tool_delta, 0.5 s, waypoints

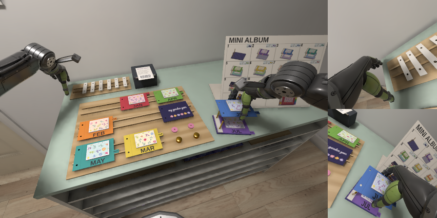R 276 381 381, 0 100 1, -1 -1 100, 86, tips 15 -3 125, 23 98 126, 6 98 125, -10 42 56, -22 42 51. L -466 413 557, -11 99 -3, 42 2 -91, 96, tips 15 10 124, 21 -103 125, 4 -104 126, -12 -104 122, -28 -102 104. Base. Head 6 46. Camera 1270, 0 72 70, 100 0 0

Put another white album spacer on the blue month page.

R500500500500500500485t501512501i500495501m500495501r500500500l501499500 L500500500500500500500t500500500m500501500l500498500 B500500442
